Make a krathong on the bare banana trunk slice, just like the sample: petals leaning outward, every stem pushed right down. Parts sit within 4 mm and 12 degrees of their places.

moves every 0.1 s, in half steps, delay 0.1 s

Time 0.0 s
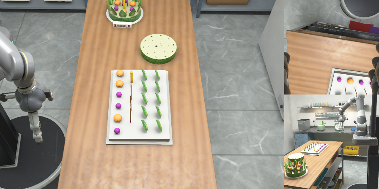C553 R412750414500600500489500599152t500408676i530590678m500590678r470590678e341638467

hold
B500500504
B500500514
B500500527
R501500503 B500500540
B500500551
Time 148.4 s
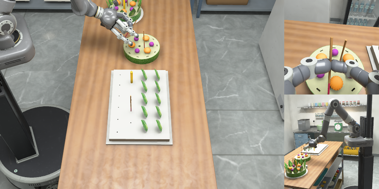C553 R495781576590544494494498400000t500487658i530594677m500507660r470594676e397660573

R527490499496546474500
R529492498493548473500
R532496497489548471500
R535500496487544470500
R537508495483536470500
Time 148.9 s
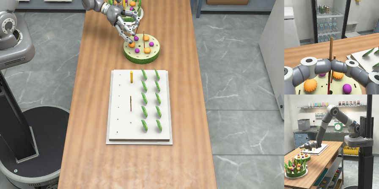C553 R503778574587520454454499411000t500487658i530594677m500507660r470594676e397680594

R536518494484526473500
R522526495489514482500
R511524496493504490500
R503514499498500495500
hold
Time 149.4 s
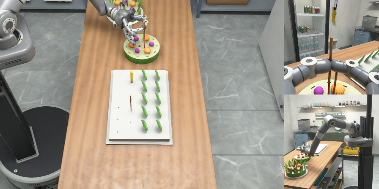C553 R509782572580500440440500420000t500487658i530594677m500507660r470594676e401700601

R500500500
hold
hold
R500502500
R500508500
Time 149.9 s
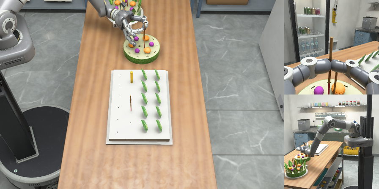C553 R509782572580499440440500420000t500487658i530594677m500507660r470594676e401700601

R503516499
R503520499
R501518498
R500510500
hold
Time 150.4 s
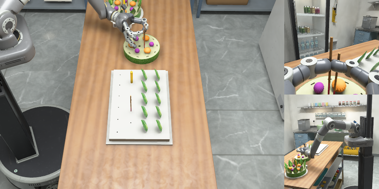C553 R509786572580499440440500420000t500487658i530594677m500507660r470594676e402703602

R500500500501500503500
hold
hold
hold
R499502502
R500502500501500498500
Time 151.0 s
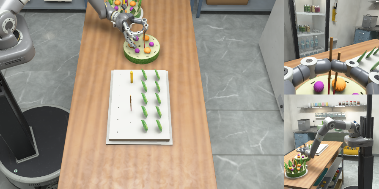C553 R509786572580500440440500420000t500487658i530594677m500507660r470594676e402703602

R500502500
R500504500
R500506500
R500508500
R500506500
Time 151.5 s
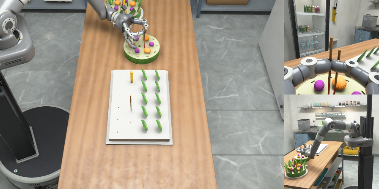C553 R509788572580500440440500420000t500487658i530594677m500507660r470594676e402705602

R500506500
R498506499
hold
hold
R501500498
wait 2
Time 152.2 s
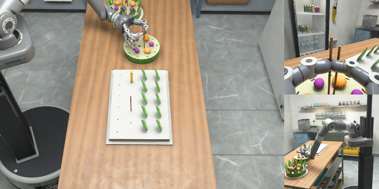C553 R509789572580500440440500420000t500487658i530594677m500507660r470594676e402706602

R500500500
R500504500
R500512500
R500518500
R500520500
R500516500
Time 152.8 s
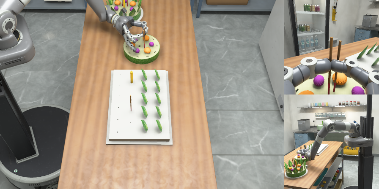C553 R509792572580500440440500420000t500487658i530594677m500507660r470594676e403709603

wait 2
Rm500496498
Rt500501499m500498499
Rt500499500m500501500
Rt500497500m500502500
Rt500496500m500504500
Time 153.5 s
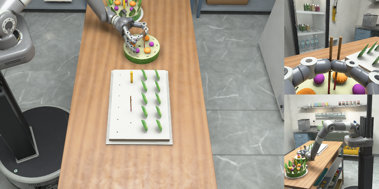C553 R509793572580500440440501420000t500487658i530594677m500507660r470594676e403710603

Rt500494500i500515492m500509500r500514493
Rt500496500i500522487r500520489
Ri500522486r500522486
Ri500515489r500516489
Ri500510492r500511491
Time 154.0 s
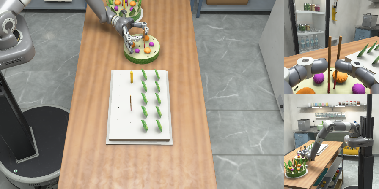C553 R509793572580500440440500420011t500481658i530616664m500516660r470615665e403710603

Rr500507495
R500498500i500504497
R499496502i500502498r500504497
R493494506r500502498
R483494512e495492502
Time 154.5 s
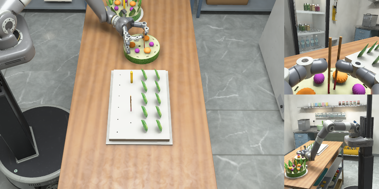C553 R509793572580500440440500420012t500481658i530624658m500517660r470625657e402709603

R474490519
R469486521499498502500i500503497r500503497
R470480508505494509500i500503497
R474476490512488517500i500503497
R479474473516478523500i500503497
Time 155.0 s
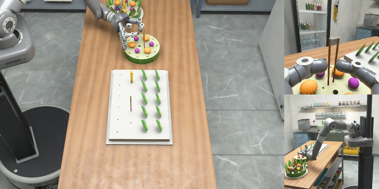C553 R502789576582505443443500418012t500481658i530619662m500517660r470622660e398697602

R482476468514468526500i500503497
R485478469512464527500i500503497
R487482470508462526500e504404427
R489484471507462523500e519412410
R491484472506462525500e531414387
